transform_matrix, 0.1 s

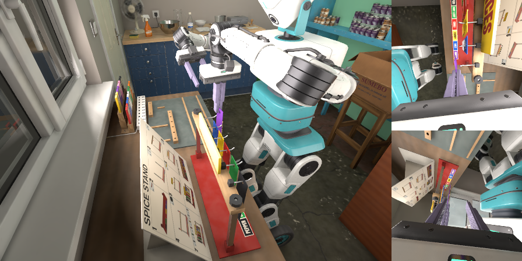R 366 -108 294, -18 80 -57, -98 -21 0, 58. L 368 79 268, 1 -4 -100, 100 7 1, 1. Base. Camera 605 701 664, -19 -78 -60, -97 26 -3
right matrix: 0.121 -0.977 -0.177 0.366 -0.559 -0.214 0.801 -0.108 -0.820 0.003 -0.572 0.294; gripper: 0.058
left matrix: -0.065 0.998 0.008 0.368 0.997 0.065 -0.041 0.079 -0.041 0.005 -0.999 0.268; gripper: 0.001
base: 0.000 0.000 0.000

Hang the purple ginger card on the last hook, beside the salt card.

right matrix: 0.122 -0.977 -0.178 0.366 -0.560 -0.215 0.800 -0.108 -0.819 0.002 -0.573 0.294
left matrix: 0.024 1.000 0.005 0.368 1.000 -0.024 -0.011 0.081 -0.011 0.006 -1.000 0.267; gripper: 0.004
